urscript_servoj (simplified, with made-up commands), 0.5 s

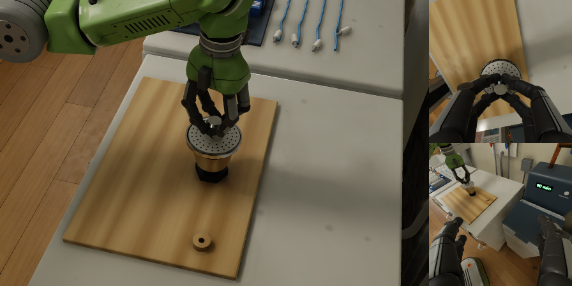R joints 4 6 49 80 94 -129 101, 590 -51 267, 36 70 -61, 85 -52 -10, 126, tips 18 -74 147, 18 74 147, -18 74 147, -18 -74 147. L joints 26 39 24 51 63 -152 -141, 593 444 131, 0 0 -100, 100 2 0, 0, tips 19 8 146, 18 -7 146, -18 -8 146, -18 8 146. Torso joints 730. Base. Camera 944 -181 807, -34 61 -71, 85 53 5
right: servoj([0.0733, 0.1110, 0.8520, 1.3961, 1.6488, -2.2471, 1.7688])
right: rq_move(0)
right: set_thumb([0.018, -0.074, 0.147])
right: set_index([0.018, 0.074, 0.147])
right: set_middle([-0.018, 0.074, 0.147])
right: set_ring([-0.018, -0.074, 0.147])
left: servoj([0.4480, 0.6871, 0.4172, 0.8886, 1.0995, -2.6443, -2.4687])
left: rq_move(255)
left: set_thumb([0.019, 0.008, 0.146])
left: set_index([0.018, -0.007, 0.146])
left: set_middle([-0.018, -0.008, 0.146])
left: set_ring([-0.018, 0.008, 0.146])
set_torso([0.730])
set_base([0.000, 0.000, 0.0000])

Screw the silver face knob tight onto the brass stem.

left: servoj([0.4483, 0.7137, 0.3487, 0.9436, 1.1309, -2.6812, -2.8832])
left: rq_move(217)
left: set_thumb([0.019, 0.018, 0.147])
left: set_index([0.018, -0.018, 0.147])
left: set_middle([-0.018, -0.018, 0.147])
left: set_ring([-0.018, 0.017, 0.146])
